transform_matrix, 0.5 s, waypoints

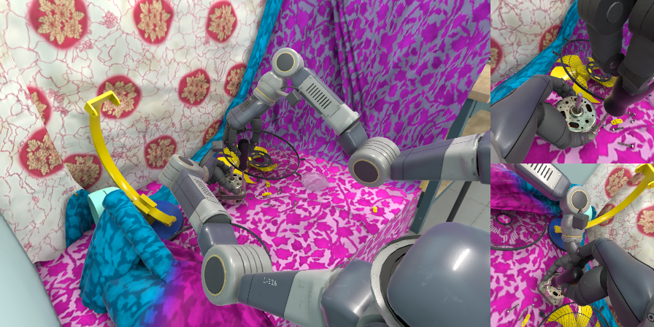R 627 -27 193, 3 2 -100, 38 92 3, 21, tips 15 28 124, 24 63 125, 6 64 125, -10 43 56, -22 42 51. L 675 -16 60, -28 -59 -76, -90 43 0, 68, tips 15 -6 125, 24 -88 126, 7 -89 126, -11 -43 56, -22 -42 51. Camera 74 441 675, 61 -52 -59, -66 -75 -2
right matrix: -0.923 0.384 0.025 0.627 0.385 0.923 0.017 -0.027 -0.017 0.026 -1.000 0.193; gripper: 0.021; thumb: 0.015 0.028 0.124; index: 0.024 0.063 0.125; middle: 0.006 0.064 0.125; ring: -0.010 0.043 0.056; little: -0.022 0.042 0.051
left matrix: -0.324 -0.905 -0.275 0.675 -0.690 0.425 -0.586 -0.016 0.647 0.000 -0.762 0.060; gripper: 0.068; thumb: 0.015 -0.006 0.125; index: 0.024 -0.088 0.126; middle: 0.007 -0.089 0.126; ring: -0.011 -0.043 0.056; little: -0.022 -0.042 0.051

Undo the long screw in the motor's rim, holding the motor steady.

right matrix: -0.986 -0.141 0.092 0.618 -0.133 0.987 0.089 -0.036 -0.103 0.076 -0.992 0.191; gripper: 0.006; thumb: 0.015 0.041 0.120; index: 0.023 0.059 0.123; middle: 0.006 0.056 0.122; ring: -0.010 0.044 0.056; little: -0.021 0.042 0.050
left matrix: -0.324 -0.905 -0.276 0.675 -0.691 0.426 -0.584 -0.016 0.646 0.001 -0.763 0.060; gripper: 0.053; thumb: 0.017 -0.049 0.116; index: 0.022 -0.067 0.124; middle: 0.006 -0.066 0.121; little: -0.021 -0.041 0.051
